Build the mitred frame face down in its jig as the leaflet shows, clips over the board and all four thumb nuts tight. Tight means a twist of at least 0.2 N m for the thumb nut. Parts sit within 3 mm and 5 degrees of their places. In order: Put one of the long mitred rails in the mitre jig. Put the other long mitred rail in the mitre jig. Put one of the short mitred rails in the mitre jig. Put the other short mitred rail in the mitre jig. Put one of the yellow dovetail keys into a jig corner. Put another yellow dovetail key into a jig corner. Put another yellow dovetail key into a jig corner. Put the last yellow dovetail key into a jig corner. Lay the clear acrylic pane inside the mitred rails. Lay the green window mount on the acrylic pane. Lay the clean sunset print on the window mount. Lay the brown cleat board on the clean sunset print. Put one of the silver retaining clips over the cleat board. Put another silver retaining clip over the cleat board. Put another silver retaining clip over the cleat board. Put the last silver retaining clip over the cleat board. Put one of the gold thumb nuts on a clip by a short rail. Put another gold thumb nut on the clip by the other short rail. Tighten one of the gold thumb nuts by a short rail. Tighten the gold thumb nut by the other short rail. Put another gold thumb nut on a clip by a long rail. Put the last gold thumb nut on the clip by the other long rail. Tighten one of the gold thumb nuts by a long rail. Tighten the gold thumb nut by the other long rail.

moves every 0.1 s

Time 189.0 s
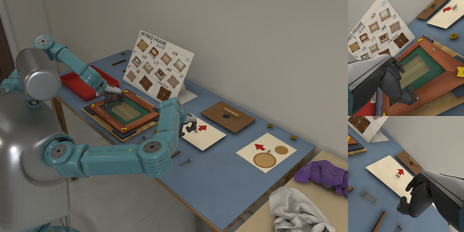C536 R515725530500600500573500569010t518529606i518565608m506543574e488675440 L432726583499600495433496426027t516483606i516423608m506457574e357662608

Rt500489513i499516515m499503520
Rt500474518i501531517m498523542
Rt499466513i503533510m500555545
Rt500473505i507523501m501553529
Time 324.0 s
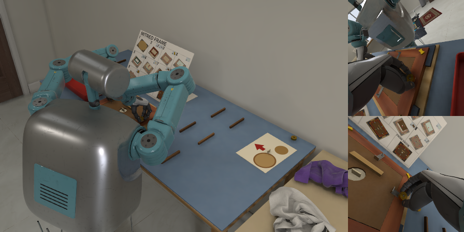C536 R463733572500600500577499563015t504533623i525563625m505563624e508663535 L420733620500600501484499599014t517470624i525434626m505448621e372685596

R498499500499450500500t501499500i499502500m500501500 L495499499500450500500t502501499i500497500m500497500e449498494
R498499499500440501500t501499500i500502500m500502500 L495499500500440500500t502501499i500497500m501497500e438500488
R499499498500439500500t503494500i500505500m500505500 L496499499499439500500t501504499i500495499m501491501e439499483
R500500498500441500500t507493501i500505500m501506500e546510468 L497500499499441500500t499504500i499498500m501489502e445497480
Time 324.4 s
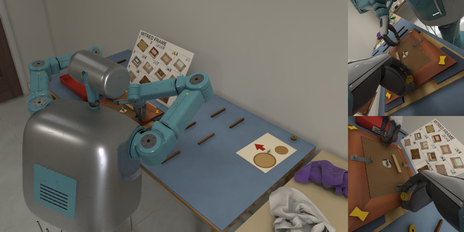C536 R463733571501600500505500600024t506528623i524566625m505567625e526664525 L419733620499600501416499555023t519473623i525430625m506439623e350684592

R500501499500446501500t511498502i499498501m502502501 L497501499499446499500t496502501i499506500m501493503
R501500500501466501500t508499502i499497501m501502501 L499500499500465499500t497501501i499505500m500495502
Ri500496500 L500500500500486499500i500507499m500498501
R500501500t501503500m500499500 Lt499497500i500502500m500501500
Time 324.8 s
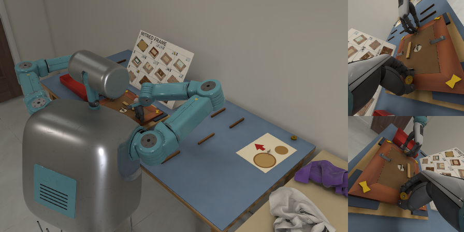C536 R463733571501600501465499594026t515526625i524564625m506570625e536667518 L419733620499600500401499517026t516475624i524436625m506432625e338683586

R500501500499500501500t500507498i500497499m500496499 Lt500493499i500503499m500504499
Rt500504500i500498500m500498500 L500500500t500490498i499504499m500505499
Rt499500500i500499500m500495500
Rt500499500i500501500m500496500 Lt500496499
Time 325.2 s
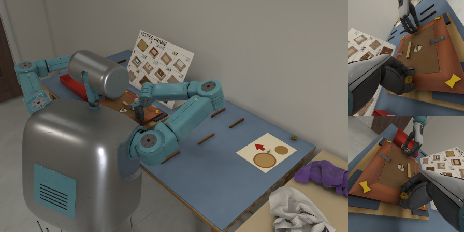C536 R463733571500600500465500594021t515528625i524563625m506566625e536668517 L418733620500600500401500517020t515471624i524436625m506436625e338684586

Rm500495500 Lm500501500
Rt500504499i499499500m500500499 Lt500496499
Rt500509498i499496499m500498499 Lt500494498
Rt500508499 Lm500502499
Rt500506499 Li500504499
Rt500506499
R500500500500501500500t501513496i499494498m500494497 Lt501487497i499508498m500505498
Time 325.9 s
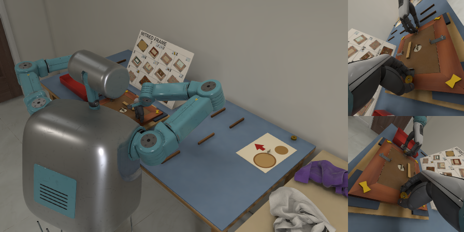C536 R463733571500600500465500594019t516530625i524563625m506565625e536668517 L419733620500600500401500517019t515471624i524437625m506437624e338684586

R500500500500502500500t502523492i499489497m500490496 L500500500500502500500t502478493i498512496m499509496
R499500500500515500500t502527490i498487496m499487495e491495507 L500500500500515500500t503474491i498514496m499511496
R499500501500536500500t502526490i498487496 L500500500500536500500t502474491m499511496
R499501502500552500500t502527489i498487495m499486494e462488528 L501500500500552500500i497514495e545502520
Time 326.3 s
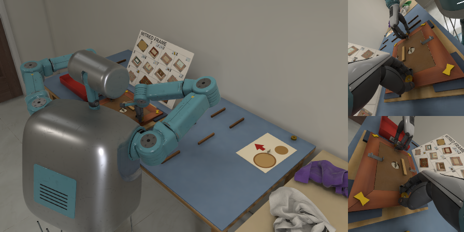C536 R462733571500600500498500600015t515533624i523560625m506565625e532666521 L418733620500600501413500549016t517468624i525436626m505439624e342685589

R501501502500559500500t502526490i498489496 L501501500500560500500i497515495
R502500502500562499500t505527488m500484493e450493530 L500501498500562501500t501474489i497518493
R503501502500563499500t509531486i498491497m499481492 L500501498500562501500t500471487i497522492m500508496
R502500501500550499500t514535483i498490496m499479490 L500500498499549501500t497469485i496523491m501509495
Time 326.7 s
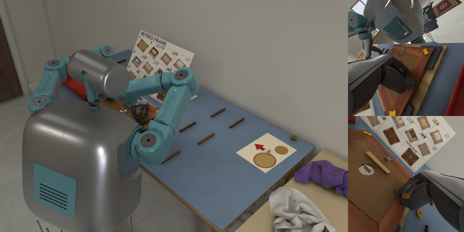C536 R462733572499600501574500567011t512534623i523553623m507567625e512664533 L419733620501600500479500598012t525466623i524435626m504444623e366685596

R503500498499526499500t512535483m498477490 L499500498499526502500t493468484i496525490m501508495
Ri499496498m497477489 Lt490469485m501506496
Rt500526487i498492497m497476489 L497499498501502501500t487469485
R502502496t499527485m498479491
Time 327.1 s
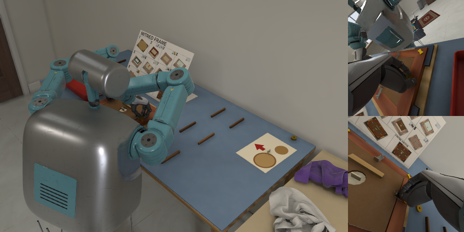C536 R463733573500600501582499557000t522546620i523556623m506561624e508665535 L420733620501600499492501600010t527466623i525435626m505446622e372686596

R500502494499500500500t498523487i497485494 Lt486469485
R499502494m499482492 Lt485469485
Rt498524487
Ri498484493m498481491 Lt483469485m501505497
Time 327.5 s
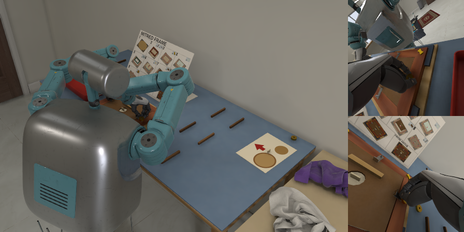C536 R463733573500600502583499556000t522547620i523556624m509561625e508665535 L420733620501600499492501600010t527466623i525435626m505446622e372686596

Rt498520489i498486494m496483492 Lt494483494i498513496m501502498
R499501494t495505497i499497498m497492496 L497498498t501500500i499500500m500500499
R499500494498486500500t493485503i499508501m499503500e509495495 L497498498501488501500t500501500i500499500m500499500e486497499
R499500494498463500500t493478504i501512501m499507500e527494486 L496498499501464501500t499501500i500499500m500498500
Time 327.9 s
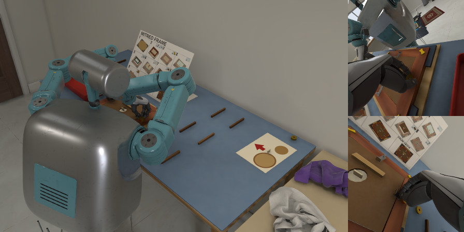C536 R463733573500600501575499567000t523546620i524560624m508563625e509664535 L420733620500600500479500598014t528468623i525433626m505445622e371685596

R499500494499445500500t491476505i501510502m499508501e545498477 L496498499501446501500t499501500i500498500m500496501
R499501493499438500500t489473505i500506501e552504471 L496498499500439501500t500501499i500497499m500496500
R500503492498438500500t486471505m500502500e550507468 L497499499500439500500t495505501i500497500m500491501
R502502496500440500500t488481501e546510467 L498500499500440499500t491506501i499499500m501490501
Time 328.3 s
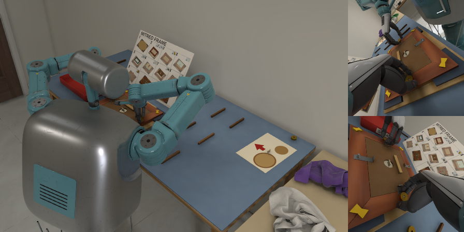C536 R463733571501600499500501600035t513519625i524568626m507569625e527665524 L419733620498600501414498550023t525471623i525431626m505437624e348685591

R501500499501450501500t499507500i500494500m500495500 L499500500500450499500t488499502i499506500m502495502
R500500500501472501500t503512500 L500500500500472498500t492497501i499507500m502497502
R500500500500490501500t505512500i500494500m500495500 L500500500500490499500t496495500i500507500m501498501
Rt503508500m500495500 Li500502499m500501500
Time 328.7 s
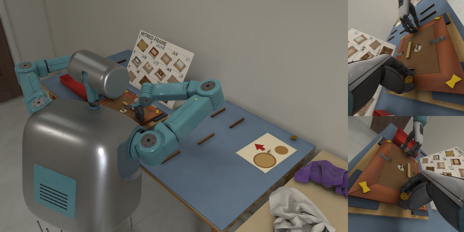C536 R463733571500600500465500594021t514527625i524562626m507565626e536667518 L418733620499600500401499517022t516471625i524436626m506431626e338684586

R500500500t502503499i499498499m500499499 Lt500494498i499502499m500503499
Rt501507498i499496499m500497499 Lt500490497i499504498m500505498
Rt501510497i499495498m500496498
Li499506498m500503499
Rt500507498i499497499
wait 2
R501500500500501500500t500509498i499495499 L501500500500502500500t501488497i499508498m500504499
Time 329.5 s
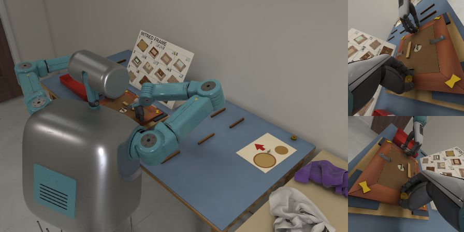C536 R463733571500600500465500594019t515529624i524561625m507564625e536668517 L418733620499600500401499517019t516469624i524436625m506435624e337684586

R501499500500506500500t500518494i499491497m499492496 L501500500500507500500t502477492i498513496m499509497
R501500500500525500500t502527490i498487495m499487494 L501500500500525500500t504466485i497519493m499514494e519500510
R501500500500545500500i498487495 L502500501500545500500
R501500501500557500500t502527490i497486495m499485494e459489530 L502500501499557500500t501470487i498517494m500512495
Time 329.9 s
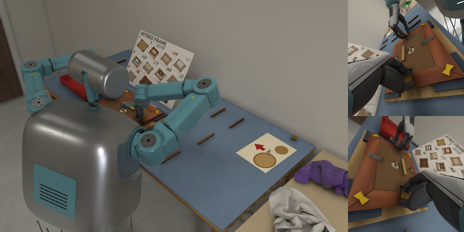C536 R463733571499600500498500600015t513532623i524559625m507564625e531666522 L418733620499600501413499548015t520467624i523436625m506438624e345684590

R502500501500561500500t504530487i497486494m499482492 L502500499499561500500t498468485i498520493m500512495e559501518
R503500501499563499500t508533485i497486494m498479490 L501500499500562500500t494466483i497523491m500512495
R504500500499559499500t513535484m498477489 L502500499500559500500t491468484m500512494
R503500499499538499500t517534484i498490496 L501500499500538501500t492468484i496521492m501513494
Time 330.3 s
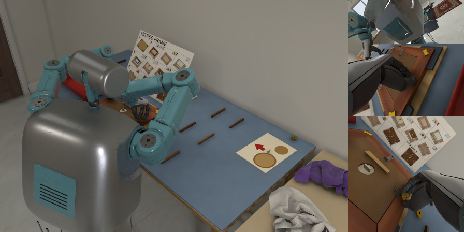C536 R462733572499600501574500568010t501534621i523552622m505565625e511665534 L419733619500600499479501598000t530454619i522439625m505441623e368685596

R503500498499516499500t522534485 L502499501501515501500t491477488
Rt524533485i498494498m499476488 L502499502t490483491
hold
Rt525533484i497494497m499475487
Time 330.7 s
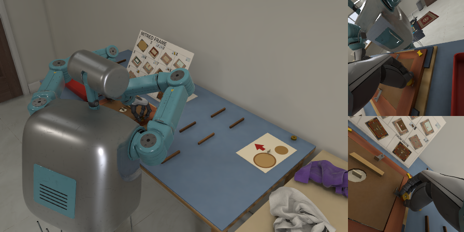C536 R462733572500600501582499558009t500535621i524551623m505566626e509666535 L419733619500600499493501600000t532447616i521440625m506443622e372686596

hold
Rt526534484
Rt527534483i497493496m496474486
Rt504519493i499496498m496486494 Lt492490495i499516494m500509496
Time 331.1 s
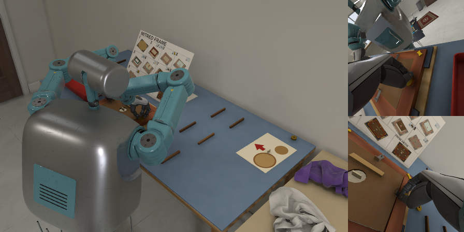C536 R463733573500600502582499557000t524543620i522552622m509563625e508666535 L419733619499600499493501600000t532446616i521441625m506443622e372686596

Rt482492502i501499500m501502501 Lt490504502i500506497m500501499
Rt479483505i501498499m504507502 L501498503t487522507i502495500m500492502
R498501495t480482505i500498499m502507502 Lt486529509i502491501m500488503
Rt481483503i500499499m501505500 Lt484533508i502491501m500489503
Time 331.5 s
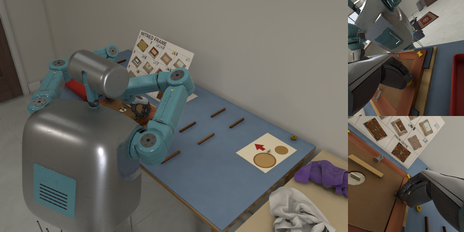C536 R463732573500600502583499556000t521546619i524556624m509566625e508665535 L418733619499600499493501600001t529452618i523436625m506436624e372685596

Rt482484503i500500499m501504500 Lt482535507
Rt485475504i500508501m500506500 Lt480531504i501498500m500498500
Rt484472504i501510501m498503500 Lt485518500m500501500
Rt484469504i500510502m497500500 Lt499497500i500501500
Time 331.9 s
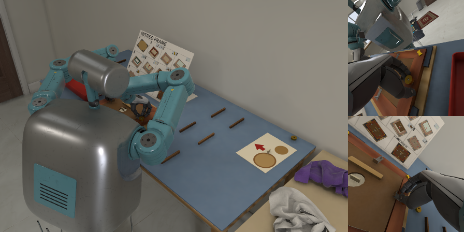C536 R463731574500600502583499556012t520540620i524562624m509572625e509665535 L419733620499600499493501600041t509487624i524431625m506431625e372685596

Rt484469504m498497500 Lt505489500
Rt493483501i499503501m499497500 Lt507488500
Rt506505501 Lm500498500
R500500500500500500500t509512501i500501500 L501500500
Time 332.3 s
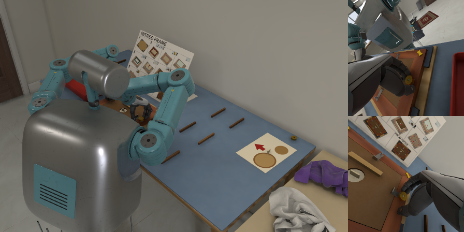C536 R463733572500600500582500557041t507513624i524568625m507569625e509666535 L419733619499600500493500600030t514477624i524431625m506432625e372685596

Rt508512500
R500499500 L501499500
Re499496499 Lm500498501
R500495500 L500495500e500494500
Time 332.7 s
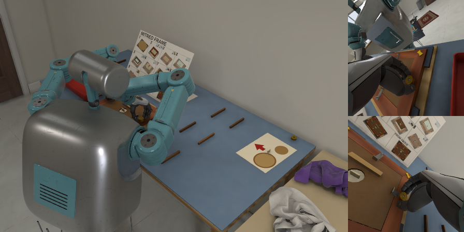C536 R463733572500600500582500557030t515524624i524568625m507569625e509665535 L419733620499600500493500600029t515476624i524431625m507432625e372685596

R500490500 L500490500
R500486500 L500486500
R500486500 L500486500m500501500
R500489500 L500489500
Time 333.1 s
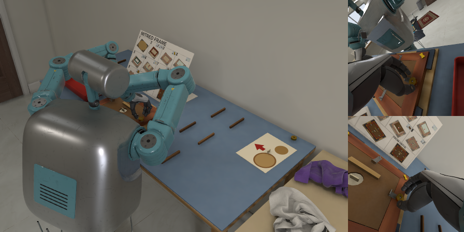C536 R463728572500600500582500557029t515524624i524569625m507569625e509662534 L419728620500600500492500600030t515475624i524431625m507430626e372682596

hold
R500499500
hold
hold
hold
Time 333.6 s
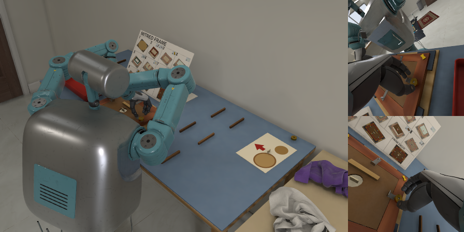C536 R463726572500600500582500557029t515524624i524569625m507569625e509662534 L419726619499600500492500600029t515475624i524431625m507431626e372682596

R517500496t500496500i500504500m500504500 L514500486t500504500i500496500m500496500
R536500491 L530500472500498500500
R552499487i500504500e545497473 L542500460500497500500e508497500
R558499485e550497465 L546500456500496500500e512495499
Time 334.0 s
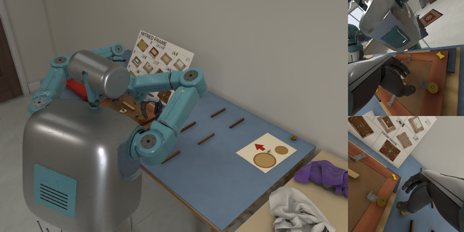C536 R479726568500600500582500557037t515521624i524573625m507573625e520661528 L432727607499600500490500599036t515479624i524428625m507427626e374681596

R561498484e551500459 L548500453500496500500e518497499
R563499483e549504454 L550500453500496499500e524499499
R563499483e545507450 L550500453499497499500e528499497
R562499484e540510446 L550499452499496499500e531497495
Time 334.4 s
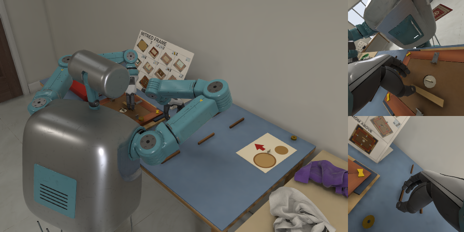C536 R505726561499600500582500557038t515520624i524573625m507573625e541662508 L452727588499600500485500599037t515479624i524427625m507427626e384680595

R562499484e535512444 L550500452500496499500e535497493
R563499484e529514443 L549500453500496500500e538499491
R562499483e523517443 L549500453499496500500e541500488
R562499484e518519445 L550500453499496499500e543498484
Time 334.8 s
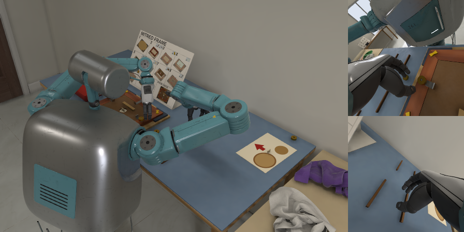C536 R531725554499600500582501557038t515520624i524573625m507573625e554668485 L473727568499600500479500598037t515479624i524427625m507427626e400679591

R562498484e512519448 L550500453500497499500e544497479
R562498483e507519453 L547500455500497499500e543503477
R562499483e504519458 L540501462500497499500e536509479
R562499484e501517464 L530501472500497499500
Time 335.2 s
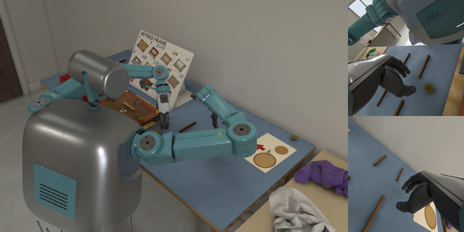C536 R557725547499600500582501557038t515520624i524573625m507573625e557676464 L491727551499600500475500597037t515479624i524427625m507427626e417680582

R562499484e499515470 L516500485
R559499485e498512477 L506499495
R548499487e499508485
R534499491
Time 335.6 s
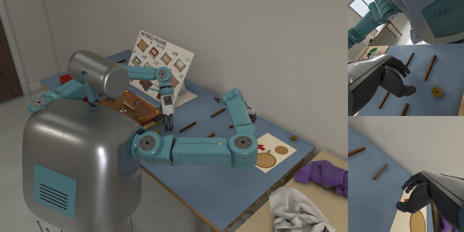C536 R579724542499600500582501557038t515520624i524573625m507573625e557681455 L494726549500600500474500597037t515479624i524427625m507427626e421681580

R518500495
hold
hold
hold
R500500500
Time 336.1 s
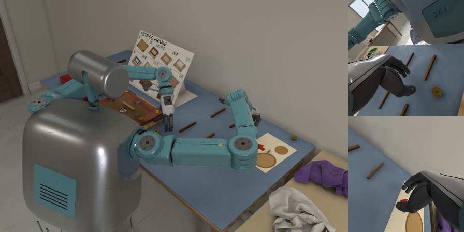C536 R582724541500600500582500557038t515520624i524573625m507573625e557682454 L494727549500600500474500597037t515479624i524427625m507427626e421681580

B499499505
B498494519
B496488537
B495483550
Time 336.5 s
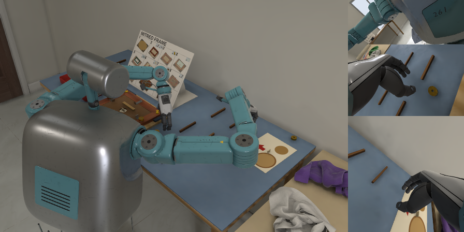C536 R579724548500600500579500561038t515520624i524573625m507573625e559682460 L491727551500600500469500595037t515479624i524427625m507427626e416681578

B495482554
B495484549
B496489535
B498495516
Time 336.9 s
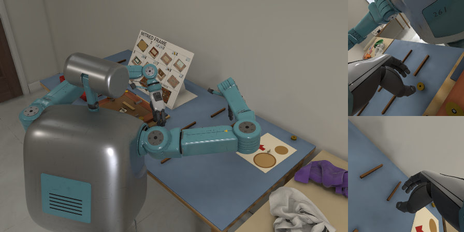C536 R571724566500600500570500572038t515520624i524573625m507573625e564682476 L483727557500600500455500589037t515479624i524427625m507427626e406681572

hold
hold
hold
hold
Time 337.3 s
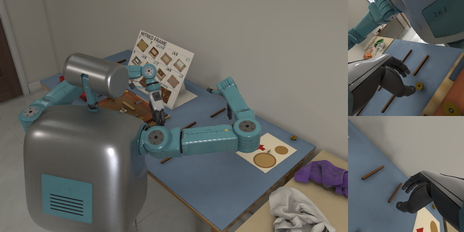C536 R570724567500600500569500572038t515520624i524573625m507573625e564682476 L483727557500600500455500589037t515479624i524427625m507427626e405681572

R517501494500507500500
R536502487500514500500
R549504482500519500500
R554504481500521500500
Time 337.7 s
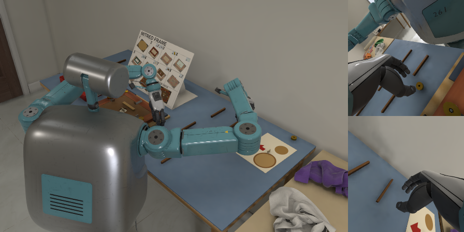C536 R583725562500600500580500560038t515520624i524573625m507573625e564684474 L483727557500600500455500589037t515479624i524427625m507427626e405681572

R557504480500522500500
R558504479500522500500
R558504479500522499500
R558504480500522499500e500495513
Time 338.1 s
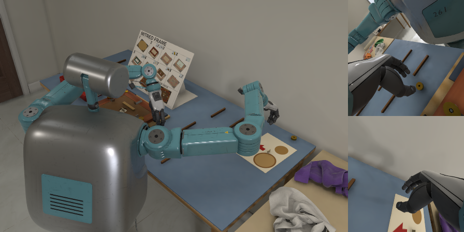C536 R607727554499600500595501532038t515520624i524573625m507573625e564684475 L483727557500600500455500589037t515479624i524427625m507427626e405681572

R558504480500523499500e500491519
R556503481500522499500
R548502484500518499500
R536502488500514499500
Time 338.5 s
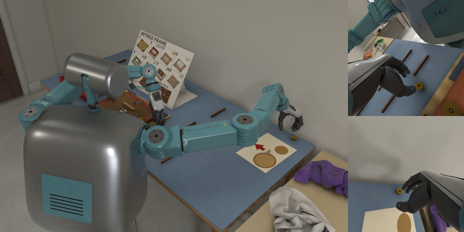C536 R629728546499600500600501502038t515520624i524573625m507573625e563681485 L483727557500600500455500589037t515479624i524427625m507427626e405681572

R519501493500508498500
R507500499
hold
R500500501500500500500
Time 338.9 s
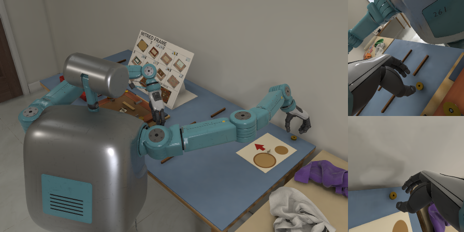C536 R634729544500600500600500495038t515520624i524573625m507573625e563681489 L483727557500600500455500589037t515479624i524427625m507427626e405681572

hold
hold
R504514506 L498517502
R508527510t500504500i500497500m500497500 L497533503t500497500i500503500m500504500
R508532509t500509500i500491500m500491500 L498538503t500491500i500508500m500509500
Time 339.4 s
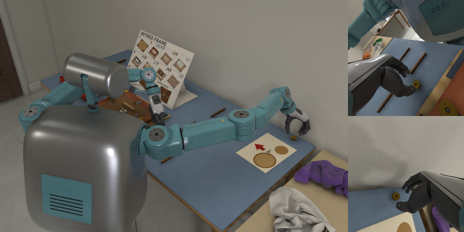C536 R636734546500600500600500495037t515521624i524573625m507572625e562683493 L482733557500600500455500589036t515479624i524428625m507428626e405685573

R505525504t500503500i500496500m500497500 L499529502t500498500i500501500m500501499
R502514501t500506499i499497499m499497499 L499516500t501493499i500503500m500503499
Rt500501500i500497500m500497500 Lt500497500i500504500m500505500
Rt500503500i500496500m500495500 Lm500504500
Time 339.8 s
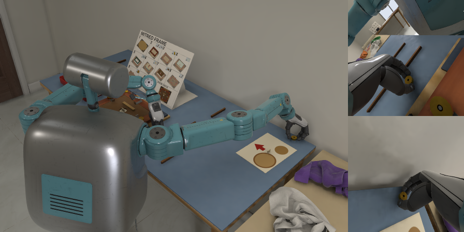C536 R637741547500600500600500495024t515528624i524567625m506567625e561686496 L482741558500600500455500589023t515472624i524433626m507434625e404689573

Rt500503500 Lt500497500i500505500m500505500
R500500499t500504500i500495500 L500500500t500501500i500506500m500499500
Rt500499500i500495500m500500499
Rt500502499i500499499m500498499 Lt500497499i500501499m500502499
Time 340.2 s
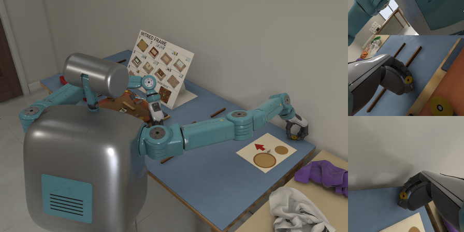C536 R637741547500600500600500495021t515528625i524563626m507564625e561686496 L482741558500600500455500589021t515473624i524439626m507435626e404689573

Rt501509498i499497499m500495499 Lt501490498i499502499m500506499
Rt501513497i499497499m499494499 Lt501489498i499502499
Ri499496499 Lt501492498
Ri499494498m500494498 Lt500491498i499504499m499505498
